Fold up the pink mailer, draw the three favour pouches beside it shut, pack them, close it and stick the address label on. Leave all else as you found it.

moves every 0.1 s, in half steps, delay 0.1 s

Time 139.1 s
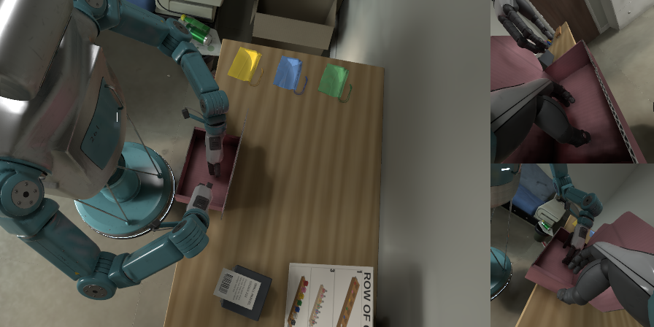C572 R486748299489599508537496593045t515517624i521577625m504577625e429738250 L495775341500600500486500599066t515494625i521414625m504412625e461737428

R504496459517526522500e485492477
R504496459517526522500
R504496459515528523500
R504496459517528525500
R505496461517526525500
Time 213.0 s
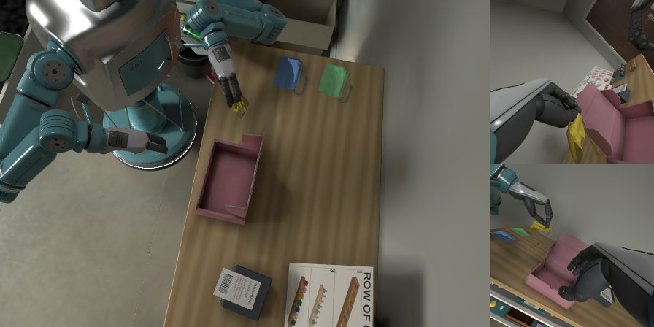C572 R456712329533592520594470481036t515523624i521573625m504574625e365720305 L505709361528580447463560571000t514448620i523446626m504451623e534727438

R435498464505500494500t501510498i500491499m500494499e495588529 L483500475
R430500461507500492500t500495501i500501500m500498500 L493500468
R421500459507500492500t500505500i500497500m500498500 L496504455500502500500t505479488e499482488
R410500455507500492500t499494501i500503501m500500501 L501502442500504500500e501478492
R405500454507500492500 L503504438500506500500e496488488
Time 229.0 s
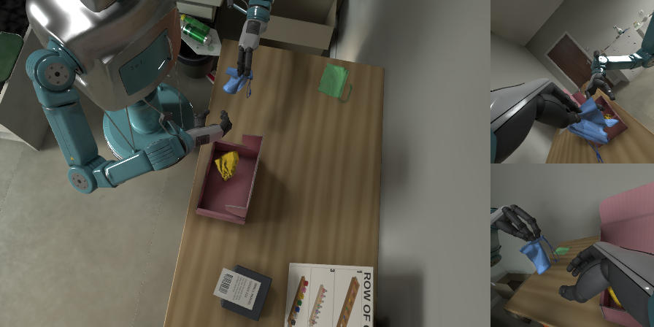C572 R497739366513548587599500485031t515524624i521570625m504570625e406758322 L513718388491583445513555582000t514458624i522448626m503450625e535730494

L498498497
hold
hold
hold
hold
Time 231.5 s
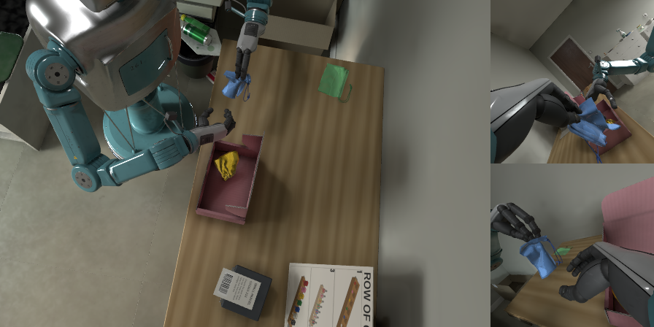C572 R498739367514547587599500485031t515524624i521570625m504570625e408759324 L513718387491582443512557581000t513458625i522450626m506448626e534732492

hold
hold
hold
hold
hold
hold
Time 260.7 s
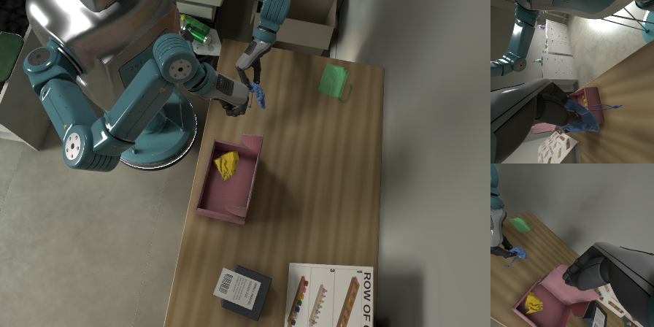C572 R505688346500600503599500485000t513544624i522550625m504548625e432683315 L524732385531579447587500550000t516458625i522446626m504454625e538731478

Rt504524489i498484492m501493496
hold
Rt503514494i500490496m500496499
Rt503504498i502496499m500499500
Rt502498500i502500500m500501501
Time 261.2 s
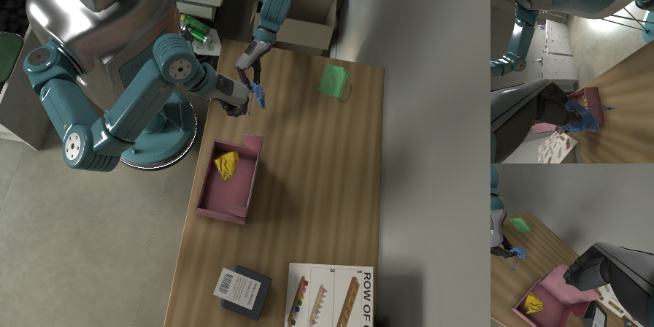C572 R505688346500600503599500485000t513546623i521550625m503549625e432683315 L524732385531579447587500550000t516458625i522446626m504454625e538731478

hold
R498496497
R494488489t500500499m500501500
R495486486
R497492492
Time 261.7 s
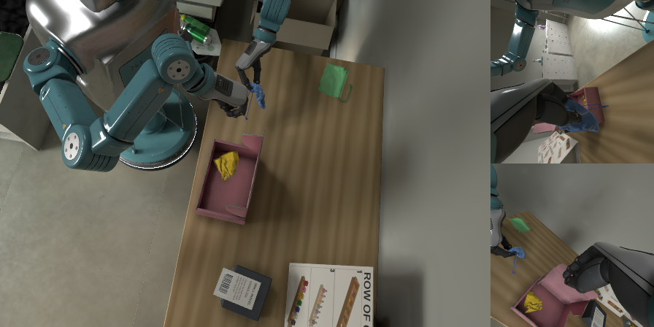C572 R504686344500600503599500485000t514544623i522551625m503550625e432682315 L524732385531579447587500550000t516458625i522446626m504454625e538731478

hold
hold
hold
hold
hold
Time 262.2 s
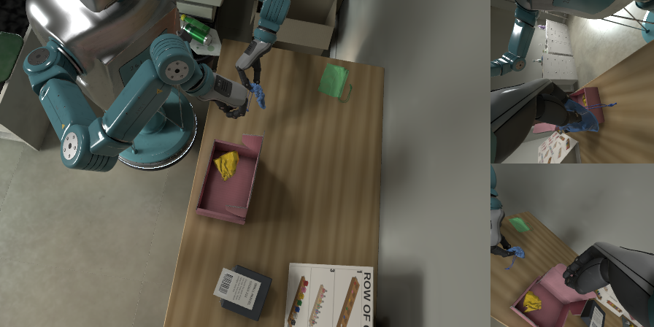C572 R504686344500600503599500485000t513544622i522551625m503551625e432682315 L524732385531579447587500550000t516458625i522446626m504454625e538731478

Rm500499500
Rt501501500
hold
hold
Ri500499500
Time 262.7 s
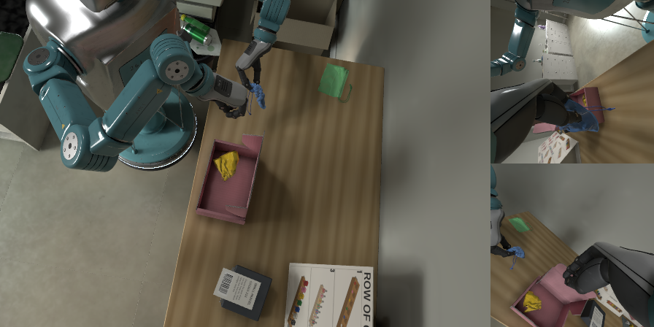C572 R504686344500600503599500485000t513543622i522551625m503550625e432682315 L524732385531579447587500550000t516458625i522446626m504454625e538731478

hold
hold
hold
hold
hold
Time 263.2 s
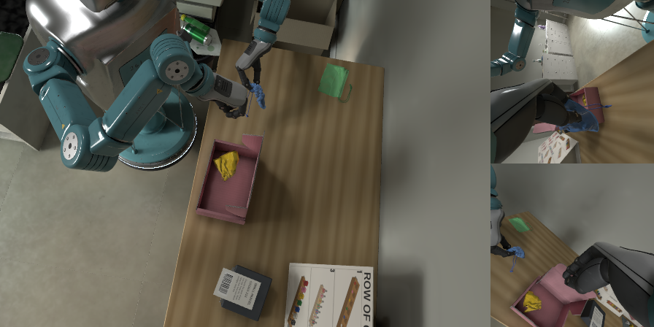C572 R504686344500600503599500485000t513543623i523551626m503550625e432682315 L524732385531579447587500550000t516458625i522446626m504454625e538731478

hold
Rm501499500
Rm501499499
hold
hold
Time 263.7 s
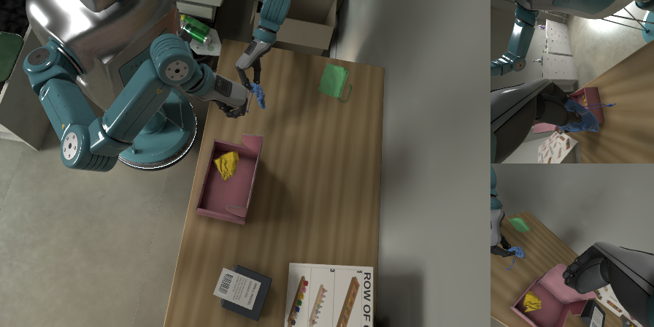C572 R504686344500600503599500485000t514543623i523551626m504550625e432682315 L524732385531579447587500550000t516458625i522446626m504454625e538731478

hold
hold
hold
hold
hold
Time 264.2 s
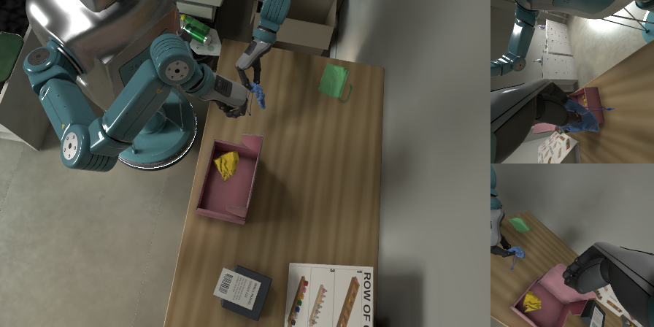C572 R504686344500600503599500485000t514543623i523551626m504550625e432682315 L524732385531579447587500550000t516458625i522446626m504454625e538731478

hold
hold
hold
hold
hold
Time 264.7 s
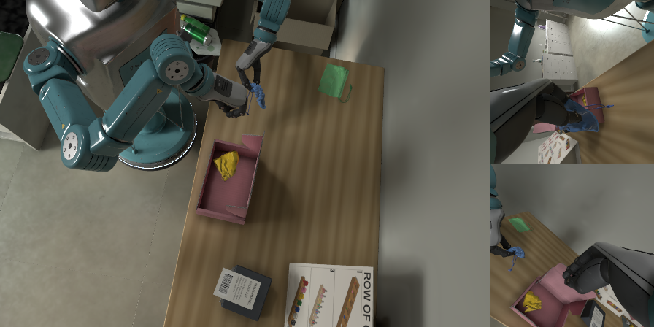C572 R504686344500600503599500485000t514543623i523551626m504550625e432682315 L524732385531579447587500550000t516458625i522446626m504454625e538731478

hold
hold
Ri499498500
hold
hold
hold
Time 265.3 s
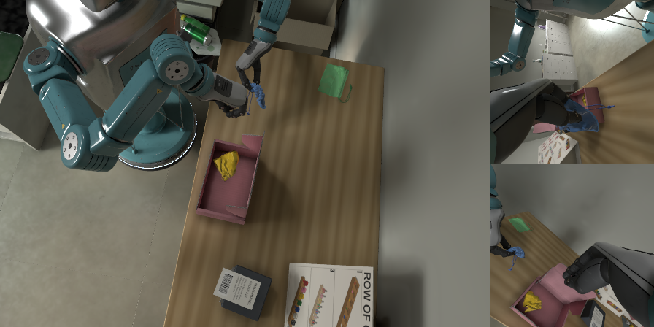C572 R504686344500600503599500485000t514543623i522550626m504550625e432682315 L524732385531579447587500550000t516458625i522446626m504454625e538731478

hold
hold
hold
hold
Ri501500500
hold
hold
Rt500501499
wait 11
R493502498502500499500 L500498500498498501500
R461512485504500492500t500499500i500503500m500502500 L494494495494488509500
R424522470506500488500t500490502i500511502m500510501 L486488491492476516500
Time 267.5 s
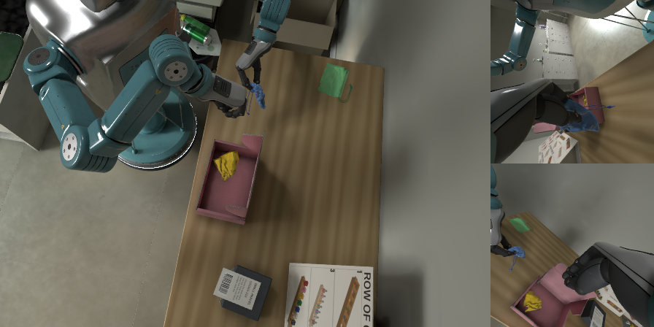C572 R503686344501600504599499485000t514542622i523549625m504550625e431682314 L524731385531579447586501551000t516458625i522446626m504454625e538731478

R402530461509500486500t500481501i501519502m500514501 L479484489489470518500
R398530462509500486500t501482501i501517500m500516500 L482482489487468520500
R401530462509502486500i499511498m500512500e377554458 L483484491489468521500
R401532462509500486500i499508499 L482484489489468521500
R401532462509500486500t500499500i499505500 L482484489487468520500
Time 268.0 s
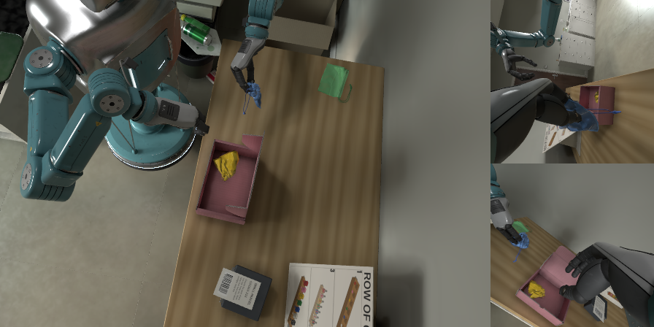C572 R479694334516598511598486483030t514523624i522567626m504569625e406696301 L520727382531579447567521571000t515458625i522446626m504454625e537734480

R401530462509500486500 L483484488487468520500
R401530462511500484500 L491484482487468520500
R402532464511500484500t501501501i499500500 L498484471490470520500
R409530466509500488500i499499500 L503486468491472517500
R420526471507498490500i499499499e330434604 L503486470491474517500
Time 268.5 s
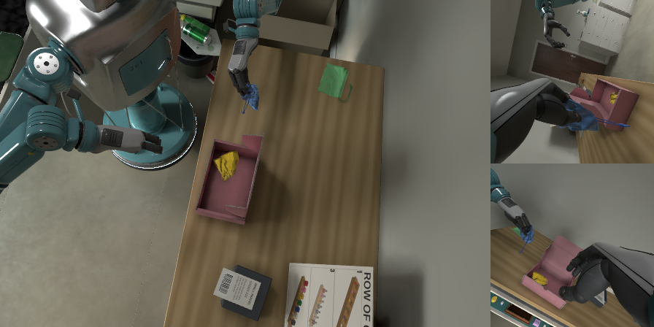C572 R454702325530594519595474482033t514523624i521571626m504570626e365707304 L517723377532579448540539583000t515458625i522446626m504454625e537737474

R421524472507500490500e358424621 L502486473491474517500
R412526464507502487500e383446627 L499486468491470517500
R404528460509502483500e410484616 L493484465489468518500
R401530460509502483500e432514599 L488484464487468520500
R419526469507500487500 L482484466487468520500
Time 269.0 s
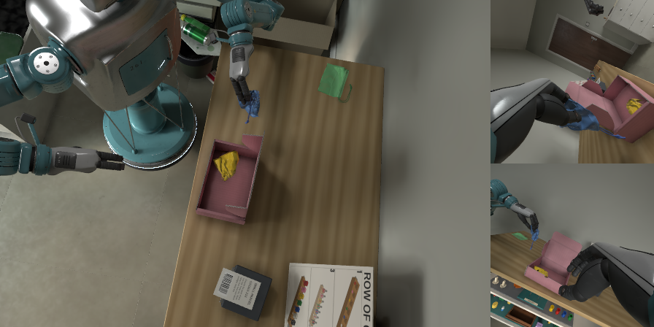C572 R432708316541588525591463479032t515523625i521570625m504570626e329694333 L517719369532580449510551586000t515458625i522446626m504454625e535740461

R456516486 L477484470489468518500
L471484475489468518500
L467484480487470520500
R500500500500500500500 L462484483489470521500
R500500500 L460486488490472520500e479476433
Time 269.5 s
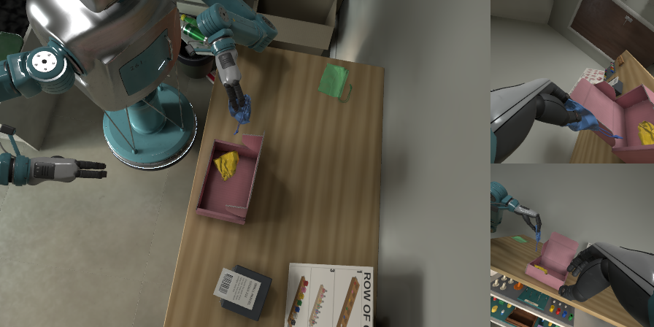C572 R424711313545585527589460478032t515523625i521570625m504570626e323697342 L510715362532580449477559578000t515458625i522446626m504454625e529742441

L463488488491478517500e492464450
L475492484494488512500e502464473
L485498471e509464486
L492502450500504503500e515458493
L497504434500508500500e516456495
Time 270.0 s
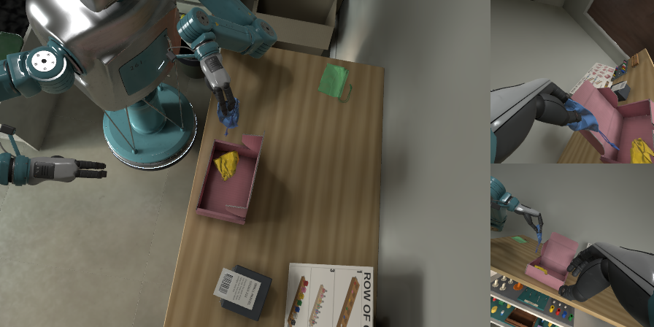C572 R424711313545585527589460478032t515523625i521570625m504570626e323697342 L503713356529581449460559570000t515458625i522446626m504454625e527734430

L499504430500508500500e507466490
L499502430500508500500e497482482
L499502430500510500500
L499504430500510500500
L499504430498510501500
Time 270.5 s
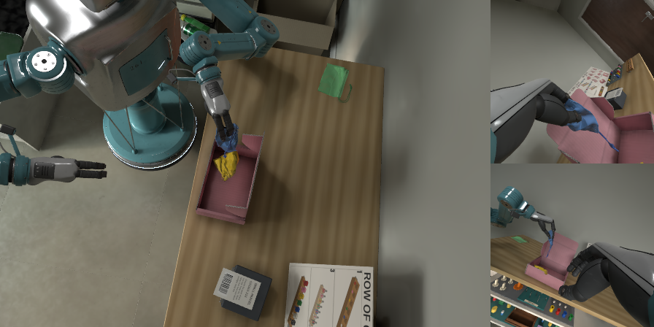C572 R424711313545585527589460478032t515523625i521570625m504570626e323697342 L503714338526581448465558573000t515458625i522446626m504454625e528727426

L499502430498510501500
L499502430500510500500
L499502430500508500500
L498502431499508498500
L501516442500508500500e483494481
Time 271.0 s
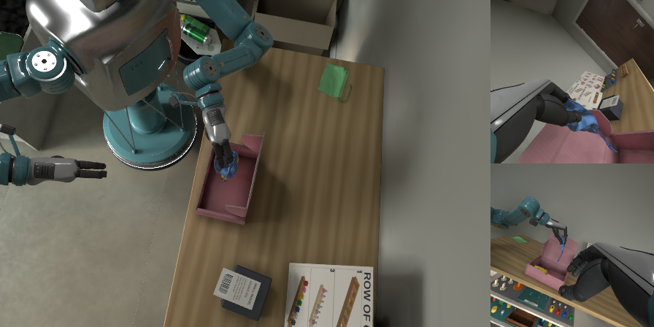C572 R424711313545585527589460478032t515523625i521570625m504570626e323697342 L502715320522582446470558576000t515458625i522446626m504454625e523725418

L503548465502504503500e492514496
L508574484505502504500
L510584493507502502500
L509582496507502502500
L508580497507500502500
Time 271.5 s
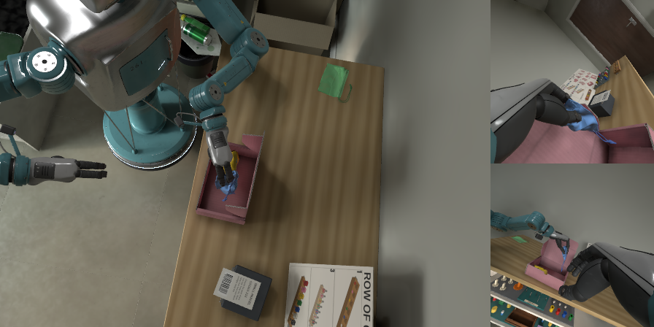C572 R424711313545585527589460478032t515523625i521570625m504570626e323697342 L504730313519584449471554579000t515458625i522446626m504454625e520729417

L508578497507500502500
L506572495507500502500e494524509
L506570498507500502500e496522511
L504570502505498504500e494526512
L505566506504498502500
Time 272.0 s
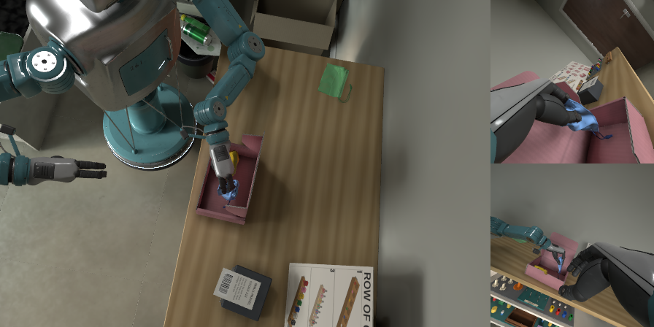C572 R424711313545585527589460478032t515523625i521570625m504570626e323697342 L505750312517587454470549582000t515458625i522446626m504454625e518737420

L504560512503498500500
L505554519500496500500
L504552522500494500500
L503542518
L502522509
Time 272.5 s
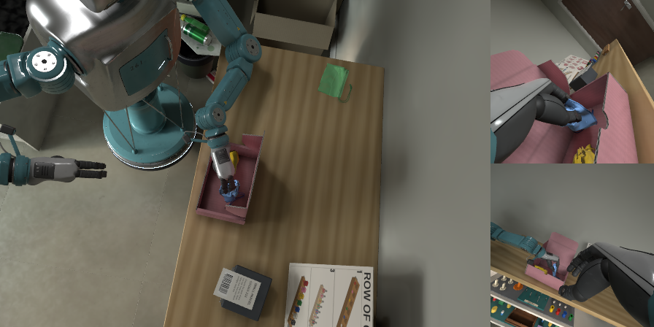C572 R424711313545585527589460478032t515523625i521570625m504570626e323697342 L506765316518588456467547582000t515458625i522446626m504454625e517745425

hold
hold
hold
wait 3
Lm501511493
Lt503474488i497518492m501503496
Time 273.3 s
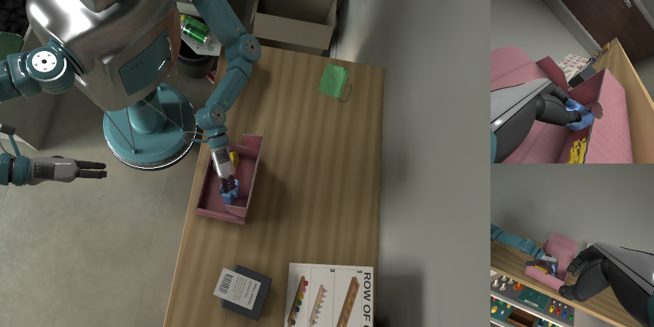C572 R424711313545585527589460478032t515523625i521570625m504570626e323697342 L507766317518588456467547582000t515458625i522446626m504454625e516747426

Lt501497496i498501497m500489499
Lt500514499i499486500m499483501
Lt499518500i500488499m500486500
Lt499518501i500488500m500486501
Lt500508500i500497499m500493500
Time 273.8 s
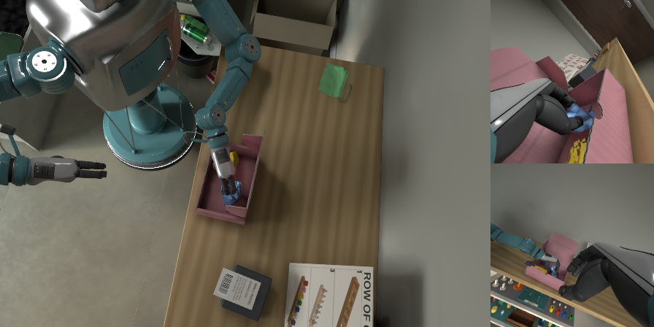C572 R424711313545585527589460478032t515523625i521570625m504570626e323697342 L507766317518588456467547582019t515470624i521434626m504438625e516747426

Lt500501500m500497500
L498494501500498500500t500501500i500499500m500499500
L492458509497496500500t500502500i500498500m500498500
L482418516496496498500e514474492
L478398524496496498500e516464488
